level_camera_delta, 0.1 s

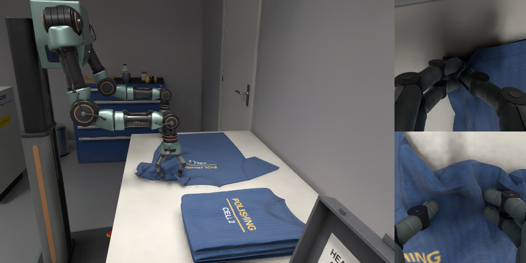R -103 541 1091, 0 100 0, -100 0 0, 51, tips 0 -34 145, 12 34 147, -12 34 146. L -181 534 1618, 0 100 0, 100 0 -4, 0, tips 0 8 146, 12 -6 146, -12 -5 147. Base. Camera 559, 1 31 95, 100 -2 0

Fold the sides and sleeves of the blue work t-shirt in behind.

R501504500500500500491t500505500i500495500m500495500 L500500500500500500500t500472482i500522488m500522488 B500500500
